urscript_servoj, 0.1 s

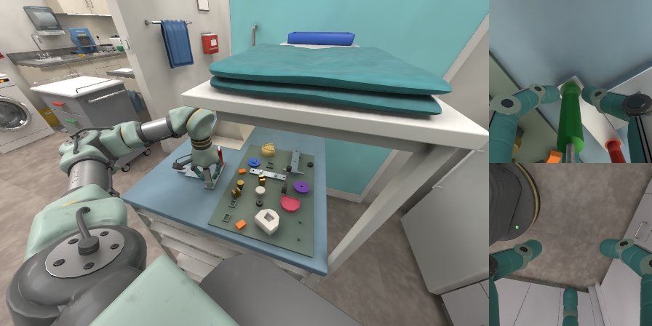R joints 86 102 -78 138 -123 117 -91, 233 -440 56, 0 0 -100, -3 -100 0, 70, tips 0 -43 147, 38 22 147, -37 21 147. L joints 66 75 -56 122 -135 127 107, 369 392 45, 0 0 -100, -29 96 0, 28, tips 0 22 147, 19 -11 146, -19 -11 147. Torso joints 303. Base. Head 34 40. Camera 93 48 478, 63 43 -65, 56 -83 0
servoj([1.5071, 1.7873, -1.3671, 2.4162, -2.1382, 2.0335, -1.5822]) # right
rq_move(129) # right
set_thumb([0.000, -0.043, 0.147]) # right
set_index([0.038, 0.022, 0.147]) # right
set_middle([-0.037, 0.021, 0.147]) # right
servoj([1.1459, 1.3151, -0.9774, 2.1344, -2.3584, 2.2244, 1.8650]) # left
rq_move(205) # left
set_thumb([0.000, 0.022, 0.147]) # left
set_index([0.019, -0.011, 0.146]) # left
set_middle([-0.019, -0.011, 0.147]) # left
set_torso([0.303])
set_base([0.000, 0.000, 0.0000])
set_head([0.5989, 0.6994])

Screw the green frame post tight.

servoj([1.5075, 1.7869, -1.3659, 2.4159, -2.1380, 2.0352, -1.5829]) # right
set_index([0.037, 0.022, 0.146]) # right
set_middle([-0.037, 0.022, 0.147]) # right
servoj([1.0763, 1.3015, -0.8905, 2.1335, -2.3985, 2.2755, 2.4250]) # left
rq_move(222) # left
set_thumb([0.000, 0.017, 0.147]) # left
set_index([0.015, -0.009, 0.146]) # left
set_middle([-0.014, -0.009, 0.147]) # left
